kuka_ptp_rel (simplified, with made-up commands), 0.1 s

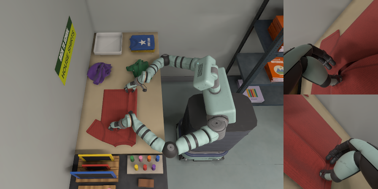R joints 78 48 -41 101 69 -103 88, 668 -138 823, 12 0 -99, 99 0 12, 24, tips 12 21 104, 18 58 105, 3 58 105. L joints 101 51 -72 74 77 -71 74, 759 158 825, 10 0 -99, -99 0 -10, 24, tips 13 -21 105, 18 -58 105, 3 -58 105. Torso joints 91. Base. Camera 564 677 2129, 1 -52 -86, -100 0 -1

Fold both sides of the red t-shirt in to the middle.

R: PTP_REL {A1 0.66, A2 -0.76, A3 -0.01, A4 -2.61, A5 -0.73, A6 1.56, A7 -1.97}
R: GRIP(24.3)
L: PTP_REL {A1 0.28, A2 -1.69, A3 0.35, A4 -3.83, A5 0.37, A6 1.05, A7 -2.68}
L: GRIP(24.2)
